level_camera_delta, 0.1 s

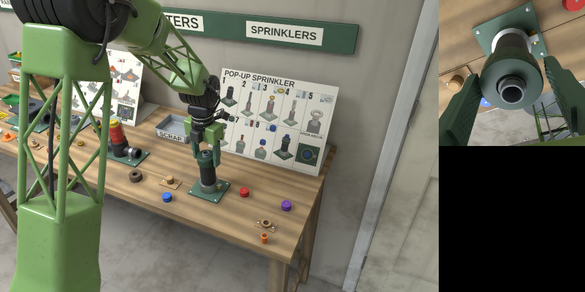R -79 671 823, 0 100 0, 81 0 -58, 68. Base. Camera 799, -4 60 80, 100 6 0

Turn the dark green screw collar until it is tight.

R500500500500500500482 B500500500
